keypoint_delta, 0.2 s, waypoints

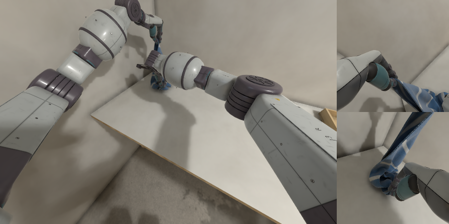R -48 450 715, 1 100 5, 34 -5 94, 0, tips 19 55 151, 31 64 155, 6 61 151. L -66 195 835, 9 89 44, -63 39 -67, 0, tips 20 -46 153, 31 -62 155, 8 -61 154. Base. Head 10 45. Camera 501, 0 71 71, 100 0 0

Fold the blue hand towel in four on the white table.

R508488491501500500500500500t506529485i497475488m500494497 L500500500500500500500500500t506464484i497524489m499510495
